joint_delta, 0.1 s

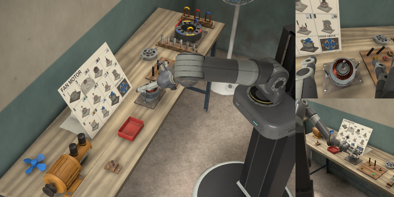R joints 2 66 -52 134 163 56 -49, 354 -495 122, 30 -77 -56, -92 -40 5, 152, tips 0 -92 176, 30 124 157, 0 90 178, -30 125 157. Torso joints 830. Base. Camera 1038 910 1442, -31 -66 -68, -90 43 -1

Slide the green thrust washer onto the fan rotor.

R502458480508463474506500t500499500i500500500m500500500r500500500 B500500500
